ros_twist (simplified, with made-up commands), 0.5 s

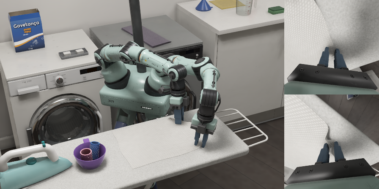R 271 355 895, 13 9 -99, -99 2 -13, 20. L 404 491 894, 0 -12 -99, 0 99 -12, 21. Camera 1901 891 2002, -80 -35 -49, -39 92 -3

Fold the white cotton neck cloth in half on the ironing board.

right_twist: {linear: {x: -0.007, y: -0.002, z: 0.003}, angular: {x: 0.00, y: 0.00, z: 0.00}}
right_gripper: {position: 0.021}
left_twist: {linear: {x: 0.001, y: 0.004, z: 0.001}, angular: {x: 0.01, y: 0.01, z: 0.00}}
left_gripper: {position: 0.021}
